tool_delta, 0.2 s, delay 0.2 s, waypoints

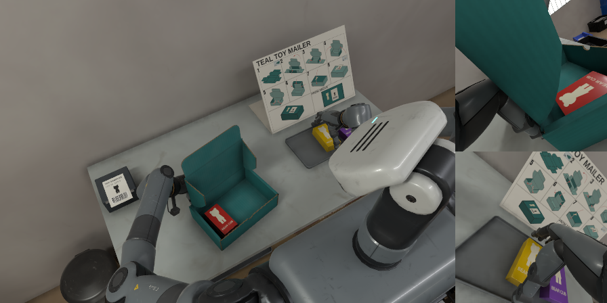R 303 1024 852, -1 100 0, -40 0 91, 96, tips 17 -21 117, 30 114 120, 6 116 120, -19 115 116. L -147 1019 611, 26 96 11, -72 27 -64, 85, tips 17 4 124, 28 -97 125, 6 -97 125, -13 -41 67. Base. Camera 1074, -5 79 61, 100 7 0

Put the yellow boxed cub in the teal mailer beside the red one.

R499500519500500499500t500500500i501504497m500500499r500500501 L500500499500500499499t500500500i500500500m500500500r500500500 B500500500
